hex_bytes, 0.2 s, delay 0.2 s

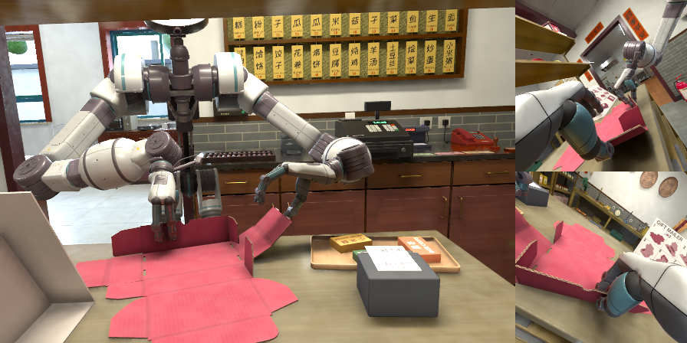R -247 343 931, 1 99 -12, 3 -12 -99, 0, tips 18 46 153, 34 60 154, 6 68 153. L 32 273 925, -60 77 -23, 71 64 28, 71, tips 21 -12 153, 30 -103 155, 6 -103 154. Base. Camera 386, -1 19 98, 100 4 0

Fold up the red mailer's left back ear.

800800800800800800FFF8008008008008008008008008008157B48297F37FC8046AD800800800800800800800800800800800800
